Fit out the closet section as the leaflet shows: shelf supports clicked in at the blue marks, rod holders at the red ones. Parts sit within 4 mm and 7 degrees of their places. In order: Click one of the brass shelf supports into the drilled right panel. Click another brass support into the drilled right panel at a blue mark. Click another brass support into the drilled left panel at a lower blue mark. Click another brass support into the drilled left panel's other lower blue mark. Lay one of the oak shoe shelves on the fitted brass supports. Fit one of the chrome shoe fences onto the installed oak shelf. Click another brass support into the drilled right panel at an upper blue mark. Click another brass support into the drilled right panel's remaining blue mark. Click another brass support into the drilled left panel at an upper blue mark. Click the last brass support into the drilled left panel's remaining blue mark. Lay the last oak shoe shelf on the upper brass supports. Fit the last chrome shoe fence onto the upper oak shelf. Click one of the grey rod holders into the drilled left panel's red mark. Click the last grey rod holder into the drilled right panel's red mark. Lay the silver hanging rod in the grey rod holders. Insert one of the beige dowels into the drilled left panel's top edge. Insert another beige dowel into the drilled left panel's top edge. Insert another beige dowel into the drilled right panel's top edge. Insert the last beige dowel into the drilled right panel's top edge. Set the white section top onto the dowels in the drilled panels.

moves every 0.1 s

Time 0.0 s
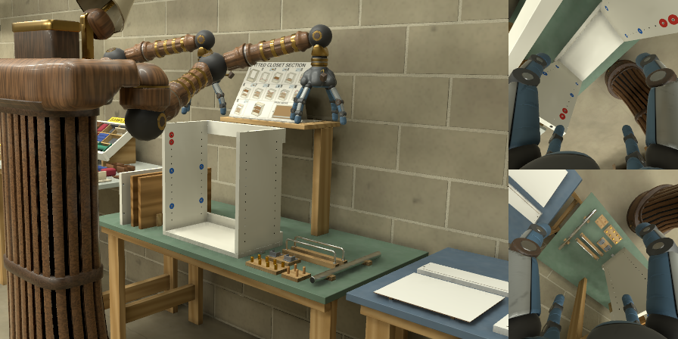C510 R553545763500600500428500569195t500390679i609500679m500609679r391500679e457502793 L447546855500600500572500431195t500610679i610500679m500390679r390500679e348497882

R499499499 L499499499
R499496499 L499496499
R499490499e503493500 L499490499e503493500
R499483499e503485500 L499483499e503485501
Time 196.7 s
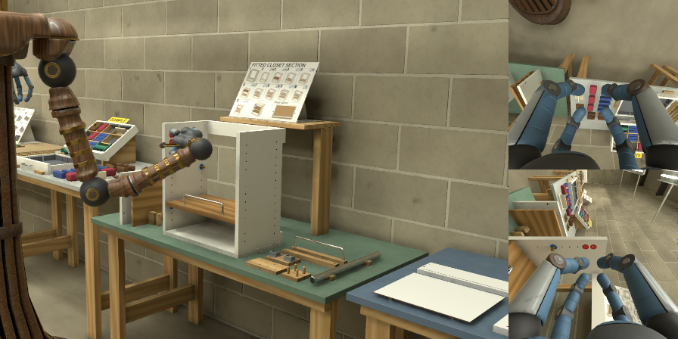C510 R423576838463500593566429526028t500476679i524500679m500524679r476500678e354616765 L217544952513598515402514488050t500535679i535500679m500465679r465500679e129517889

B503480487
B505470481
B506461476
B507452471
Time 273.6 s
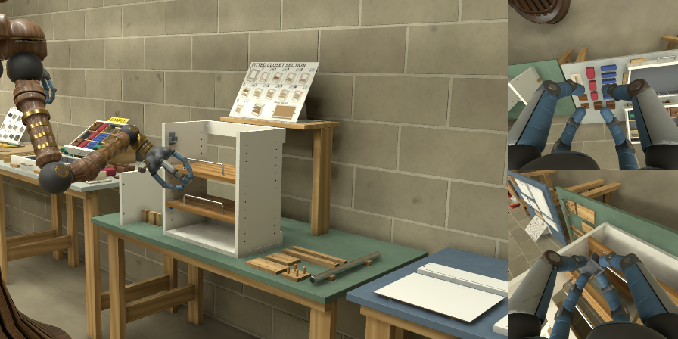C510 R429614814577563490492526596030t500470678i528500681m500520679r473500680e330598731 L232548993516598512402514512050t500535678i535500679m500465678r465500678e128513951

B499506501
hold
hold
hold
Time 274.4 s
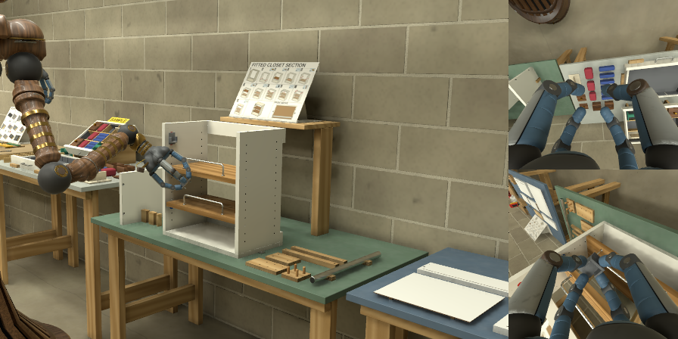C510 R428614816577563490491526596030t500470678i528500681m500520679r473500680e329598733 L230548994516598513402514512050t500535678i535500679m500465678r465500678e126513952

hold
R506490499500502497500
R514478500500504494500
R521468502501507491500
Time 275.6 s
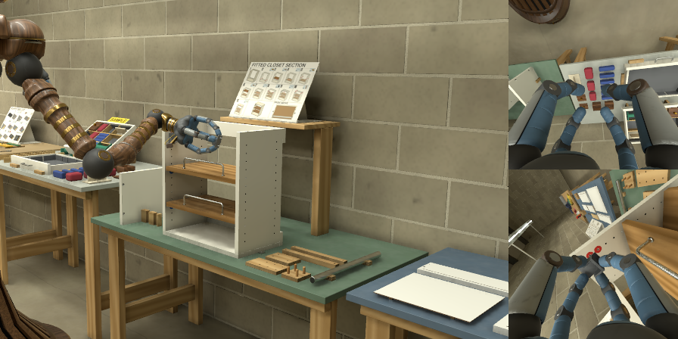C510 R459573818587524458538518591029t500471678i528500681m500520679r473500680e362588759 L230548994516598513402514512050t500535678i535500679m500465678r465500678e126513952

R534495504502521484500e528483546
R531505503502520486500e517491552
R527512502501518488500e508497553
R520515497501512492500e501502538
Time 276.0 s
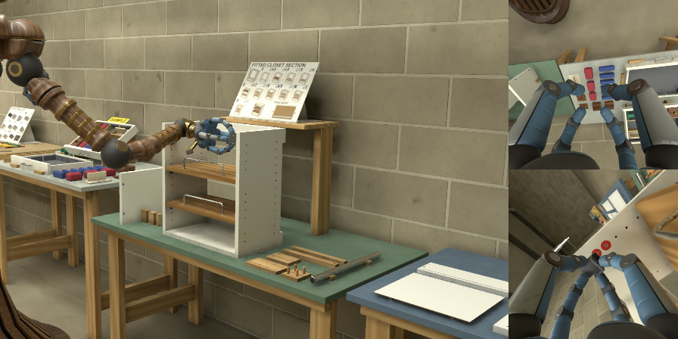C510 R474572819574508433567504574029t500471678i528500681m500520679r473500680e370583781 L230548994516598513402514512050t500535678i535500679m500465678r465500678e126513952

R514514492e498503518
R508508491500501499500
R503503494
Rt500521488i461500475m500468478r536500477
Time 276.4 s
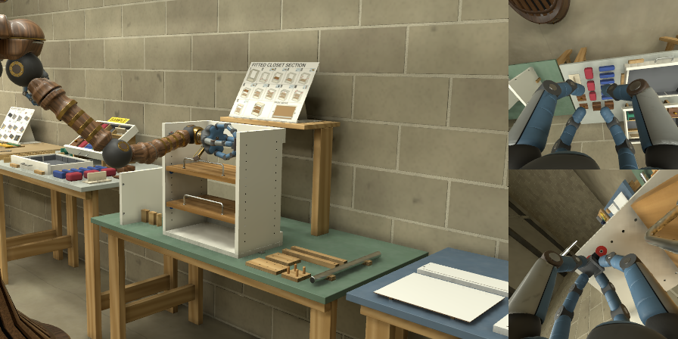C510 R479576817568504427574500568029t500471678i528500681m500520679r473500680e370584785 L230548993516598513402514512050t500535678i535500679m500465678r465500678e126513951

Rt500516492i468500482m500475485r529500484
hold
hold
Rm500475484
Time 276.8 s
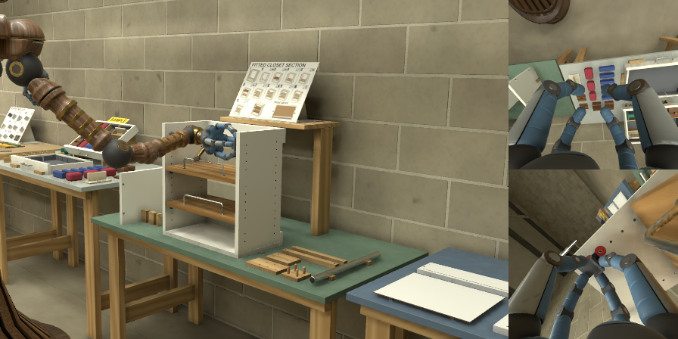C510 R480577817568504427573500568030t500470678i528500681m500520679r473500680e370584785 L230548994516598513402514512050t500535678i535500679m500465678r465500678e126513951

hold
hold
R500500498
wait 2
R503502495
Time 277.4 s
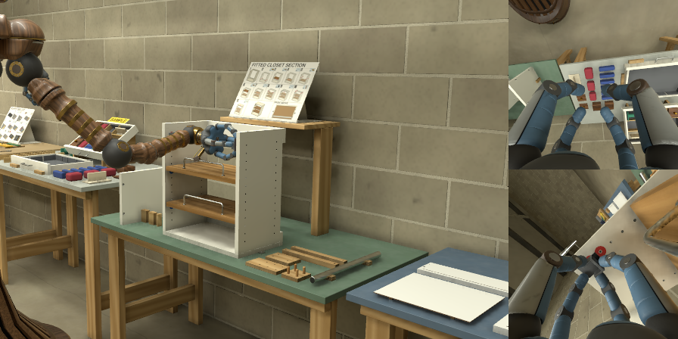C510 R480577817568504427573501568030t500470678i528500681m500520679r473500680e370584785 L230548994516598513402514512050t500535678i535500679m500465678r465500678e126513951

R505506492
R506507491
R506506492501499500500
hold
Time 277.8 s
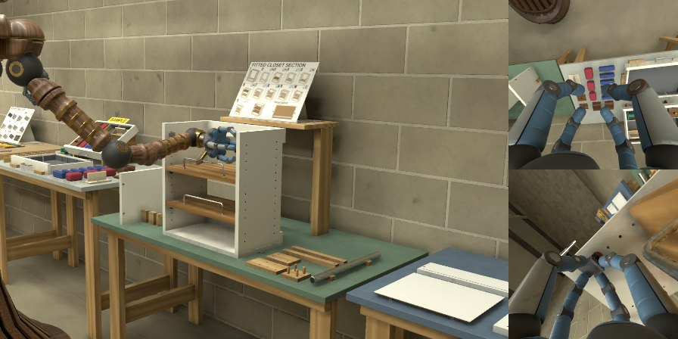C510 R483580814569504427573500569030t500470678i528500681m500520679r473500680e369584784 L230548994516598513402514512050t500535678i535500679m500465678r465500678e126513951

R500500497
hold
hold
hold
R502500497
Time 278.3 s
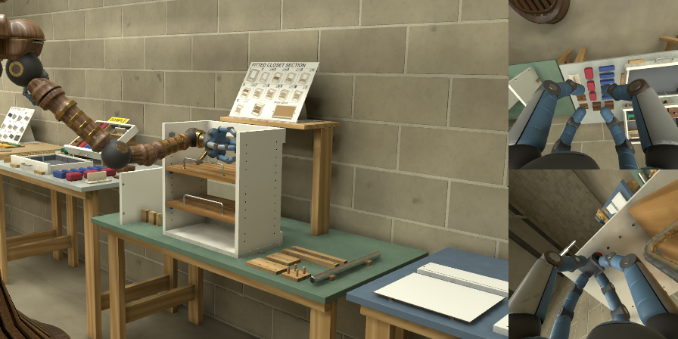C510 R483580814569505428573500569030t500470678i528500681m500520679r473500680e369585784 L230548994516598513402514512050t500535678i535500679m500465678r465500678e126513951

R503500495
R503499495
R504499494t500517491i466500481m500474483r530500483
R505499493t500520489i463500477m500470480r534501479
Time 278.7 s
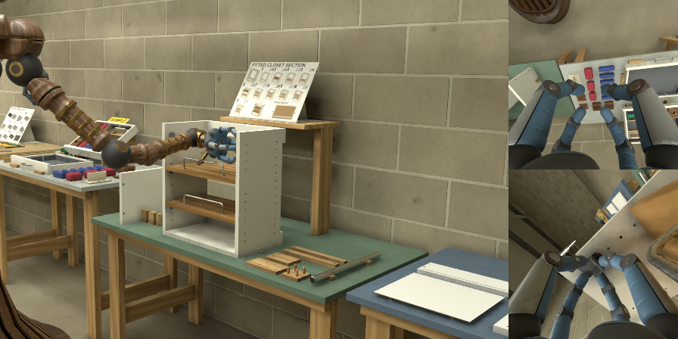C510 R484580813569504427573500569030t500470678i528500681m500520679r473499680e369584783 L230548994516598513402514512050t500535678i535500679m500465678r465500678e126513951

R506500493t500522488i460500475m500467478r537501477
R506500492t500523487i459500473m500466476r538501475
R507500491
R509500490
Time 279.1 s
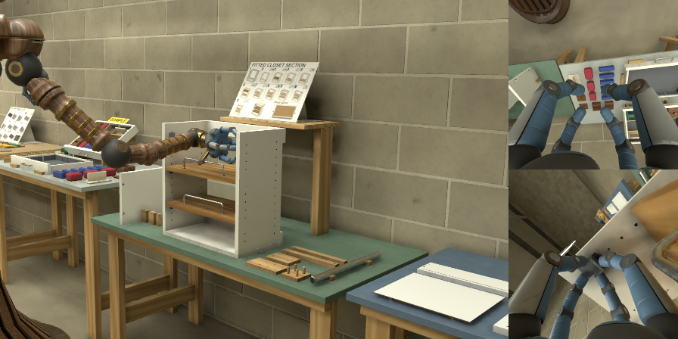C510 R484580812569504427573500569029t500471678i528500681m500519679r473499680e370584783 L230548994516598513402514512050t500535678i535500679m500465678r465500678e126513952

R509500490
R509500489500500500500
R511500488
R501501498
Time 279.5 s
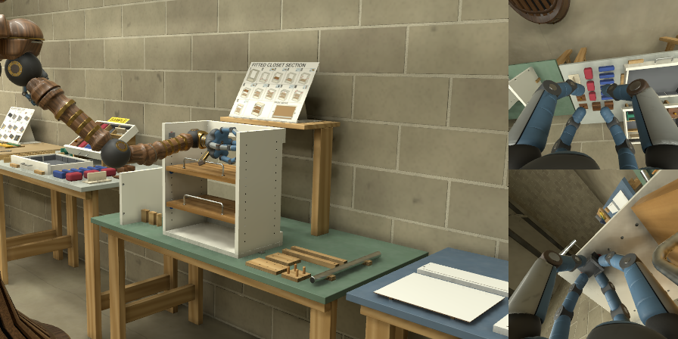C510 R485580812569503427573500569029t500470678i528499681m501518678r473499679e370584783 L229549994516598513402514512050t500535678i535500679m500465678r465500678e126513952

hold
R501500497
hold
hold
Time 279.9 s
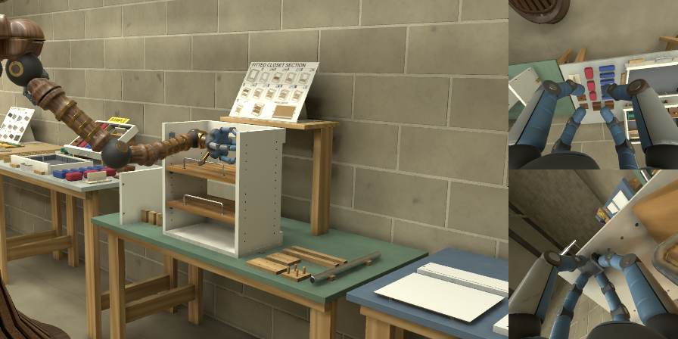C510 R485580812569503427573500569029t500470678i528500681m500518678r473499679e370584783 L230548994516598513402514512050t500535678i535500679m500465678r465500678e126513952

hold
R500500497
R499499498
R498499499
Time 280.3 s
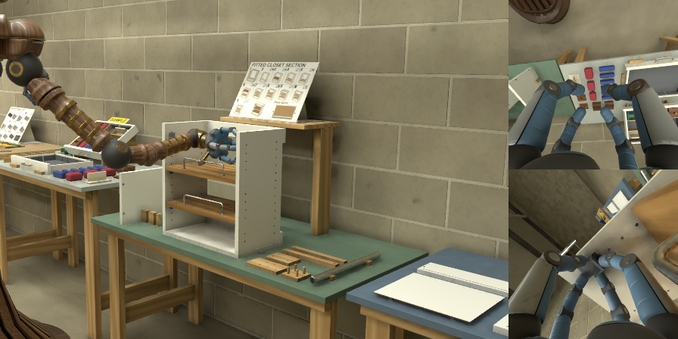C510 R485580812569504427573500569029t500470678i528500681m500519678r473499680e369584783 L230548994516598513402514512050t500535678i535500679m500465678r465500678e126513951

hold
R498500499
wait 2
Rt500518491i468500482m500474484r530500483
Rt500506497i488500495m500491495r511500495
Rt500499500i501500500m500501500r499500500
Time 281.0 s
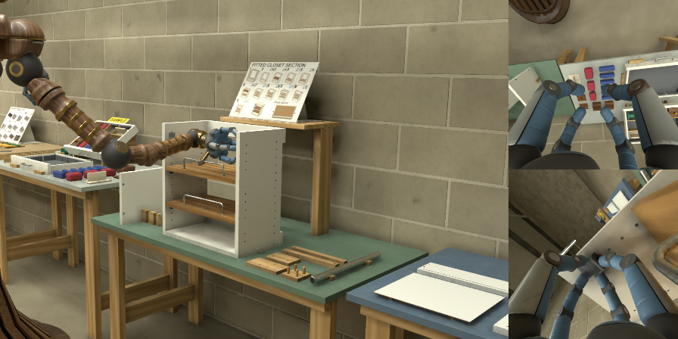C510 R485580812569504428572500569030t500469678i528500681m500519678r473499680e369585783 L230548994516598513402514512050t500535678i535500679m500465678r465500678e126513951

Rt500499500i502500500r498500500
Rt500498500i503500500m500501500r497500500
Rt500498500i503500500m500501499r497500500
Rt500495500i507500500m500506499r493500500
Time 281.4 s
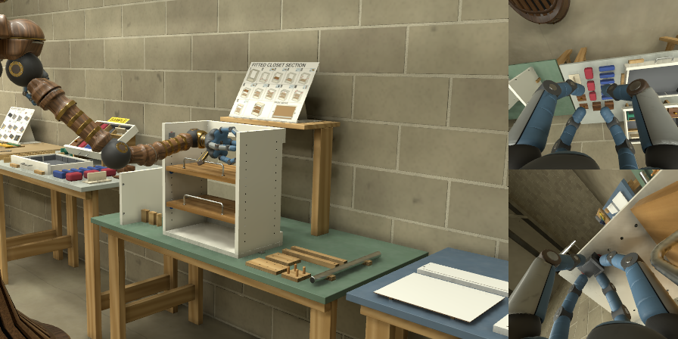C510 R484580812569504427573500569036t500466679i531500681m500522678r470500680e369585783 L230548994516598513402514512050t500535678i535500679m500465678r465500678e126513951

R499499499t500490500i511500499m500520499r489500500
Rt500492500i509500498m500518500r491500499
R499499500t500497500m500511501
R496499503t500502500i501500499
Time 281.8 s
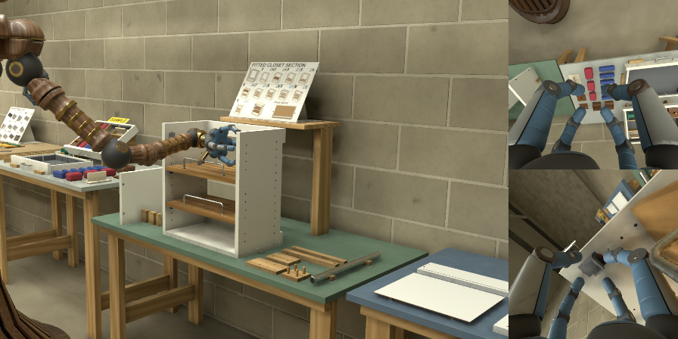C510 R484579813569504427573500569061t500458679i540500679m500539678r461500679e369585783 L230548994516598513402514512050t500535678i535500679m500465678r465500678e126513951

R492498506
R489498509
R485496510500499500500
R478490504501494501500
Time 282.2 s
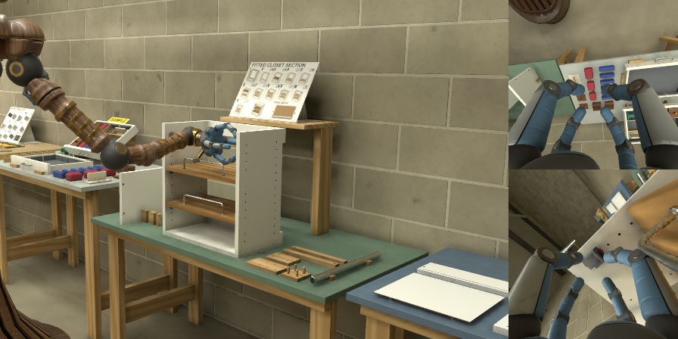C510 R478578818570505429571500570059t500461679i540500679m500540679r460500679e368586785 L230548994516598513402514512050t500535678i535500679m500465678r465500678e126513951

R471484495502489503500
R469484483503486505500e465528468
R471488474504485506500e455533470
R472493470504486507500
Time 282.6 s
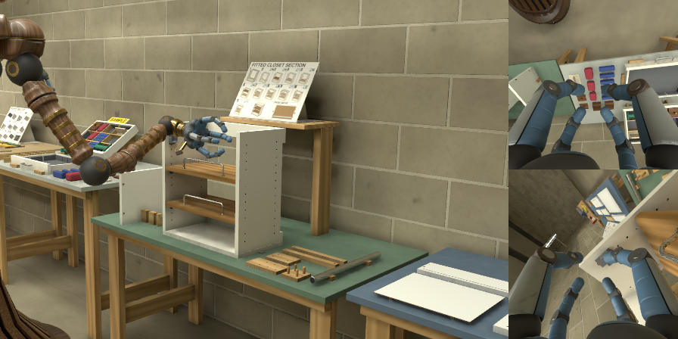C510 R465572811583515447554501584059t500461679i540500679m500540679r460500679e353598771 L230548993516598513402514512050t500535678i535500679m500465678r465500678e126513951

R471507467505488512500
R470523464506490517500
R470533464506493518500e454521492
R472537466506495519500
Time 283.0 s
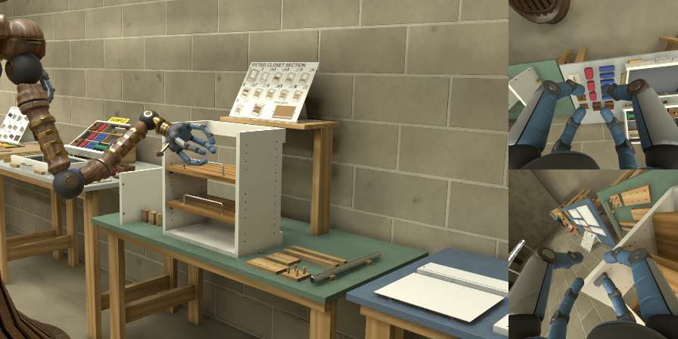C510 R451584797583541462540505592059t500461679i540500679m500539679r460500679e330610765 L230548994516598513402514512050t500535678i535500679m500465678r465500678e126513952

R474540468506496520500
R475542469506497521500
R475542470506498521500
R476542470505498520500
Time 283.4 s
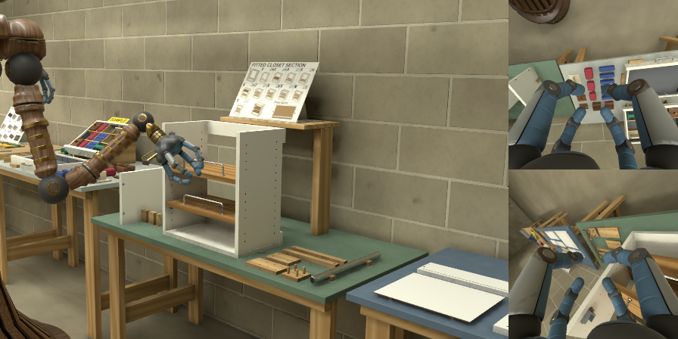C510 R440603784568567471533508594059t500461679i540500679m500539679r460500679e316615767 L230548994516598513402514512050t500535678i535500679m500465678r465500678e126513952

R478540472505498519500e487504507
R481537475504498518500e493502505
R485529481503498514500e497501504
R490520486502500510500e499501504
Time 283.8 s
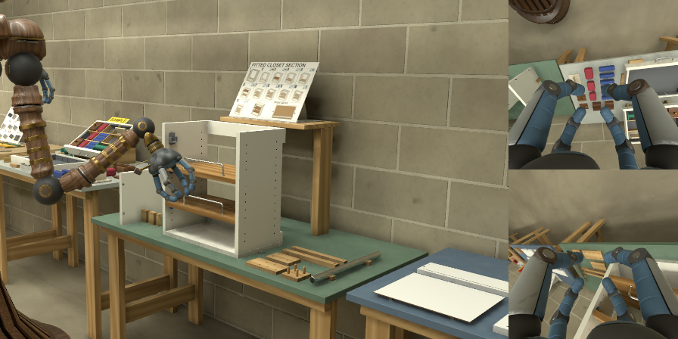C510 R431619775552583477527509596059t500461679i540500679m500539679r460500679e310617771 L230548994516598513402514512050t500535678i535500679m500465678r465500678e126513952

R494511493501500506500
R498504497
hold
hold
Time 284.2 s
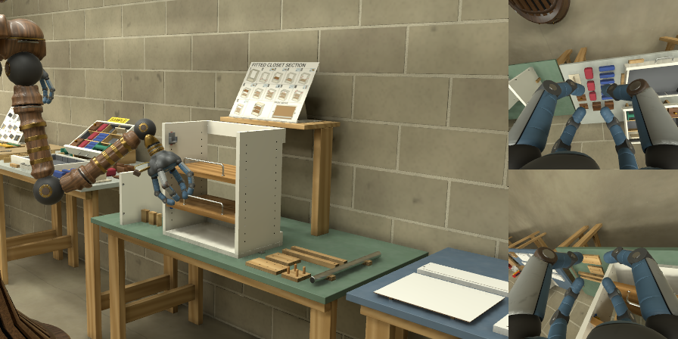C510 R430621775549584478527510596059t500461679i540500679m500539679r460500679e310617772 L230548994516598513402514512050t500535678i535500679m500465678r465500678e126513952

hold
R500500498
hold
R500500499
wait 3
R500498499 L500497498
R500491499e501491500 L500490498e501491501
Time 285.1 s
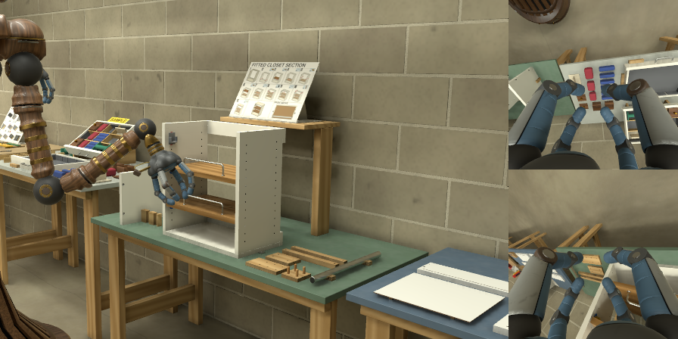C510 R430620775549584478527510596059t500461679i540500679m500539679r460500679e310617772 L230548994516598513402514512050t500535678i535500679m500465678r465500678e126513952

R500483499e501482500 L500482498e501482501
R499478498e502478499 L499476498e501478501
R499477498e503479497 L499475498e501478502
R500477498e503479498 L500476498e501478502
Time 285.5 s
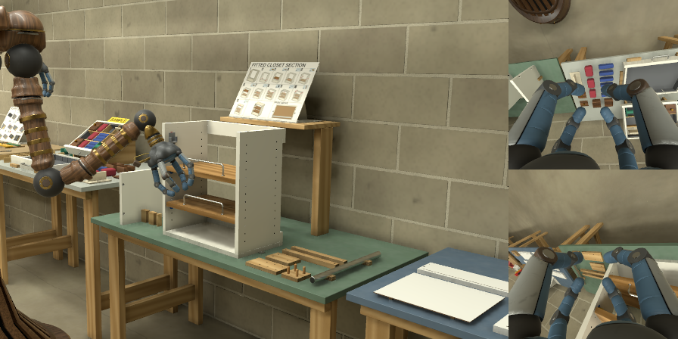C510 R430611775549584478527510596059t500461679i540500679m500539679r460500679e311608771 L230538994516598513402514512050t500535678i535500679m500465678r465500678e126504952

R500482498e500480501 L500481498e501481501
R500491499e497485504 L500490498e500488500
hold
hold
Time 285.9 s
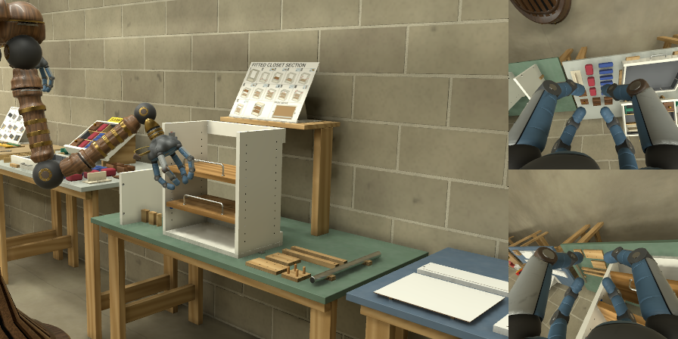C510 R430606775549585478527510596059t500461679i540500679m500539679r460500679e310602772 L230534994516598513402514512050t500535678i535500679m500465678r465500678e126498952

hold
hold
L500498498
B500498501
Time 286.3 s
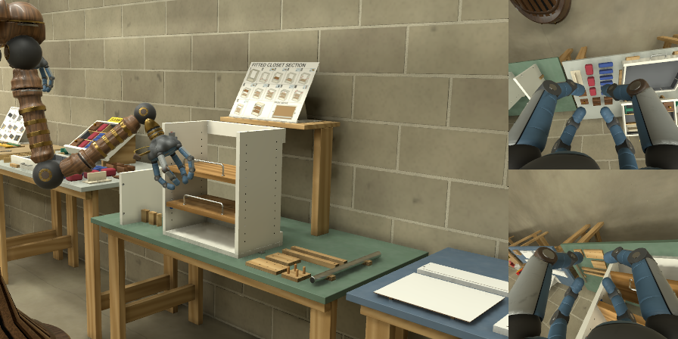C510 R430606775549584478527510596059t500461679i540500679m500539679r460500679e310602772 L230534994516598513402514512050t500535678i535500679m500465678r465500678e126498952

B502493502
B504486504
B506478506
B507471507
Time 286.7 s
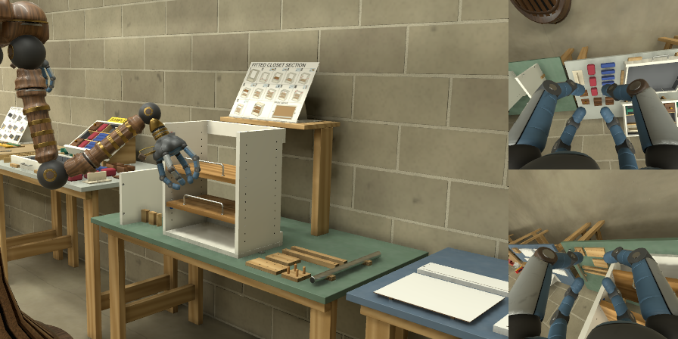C510 R437606773549584478526510596059t500461679i540500679m500539679r460500679e316602769 L233534989516598513402514510050t500535678i535500679m500465678r465500678e130498947

B509464508
B511459510
B512453512
B513448513
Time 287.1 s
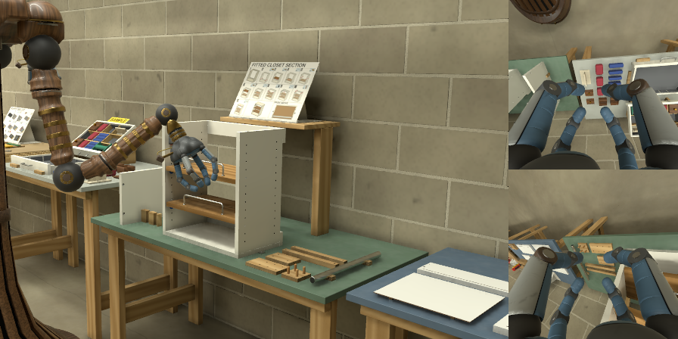C510 R452606768550584480523510597059t500461679i540500679m500539679r460500679e332602760 L243534979515598513401514508050t500535678i535500679m500465678r465500678e141498933

B515444514
B516441515
B516438516
B517435516
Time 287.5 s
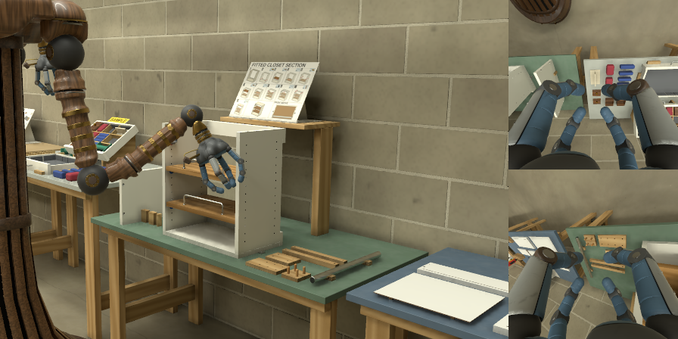C510 R480606762551584482518510598059t500461679i540500679m500539679r460500679e357602749 L260534961514598514401514502050t500535678i535500679m500465678r465500678e158498912

B518433517
B518433517
B518433517
B518433516
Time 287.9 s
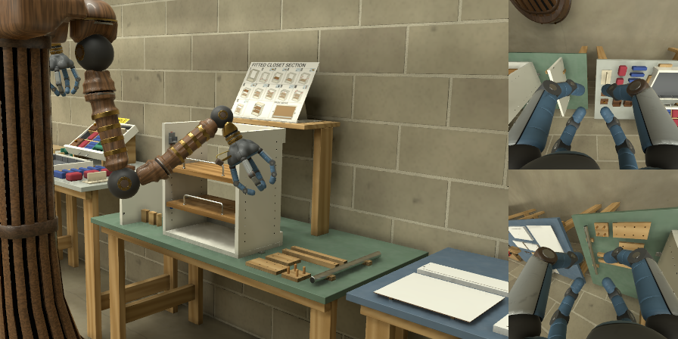C510 R504606757551584485513510599059t500461679i540500679m500539679r460500679e386602738 L275534946514598515401514498050t500535678i535500679m500465678r465500678e178498890

B517435516
B516438516
B516441515
B515445514
